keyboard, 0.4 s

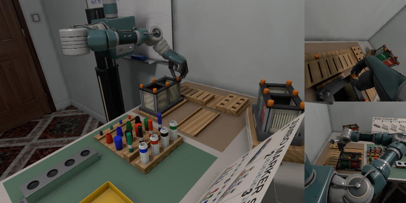R 95 348 905, 1 100 0, 99 -1 -15, 10, tips 16 33 125, 24 59 125, 6 59 125, -10 43 57, -22 41 52. Base. Camera 490, -4 46 89, 100 8 0

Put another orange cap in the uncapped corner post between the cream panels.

> a1 r15 z12 thumb 0 -7 0 index 0 7 0 middle 0 7 0 ring 0 0 2 little 0 0 2
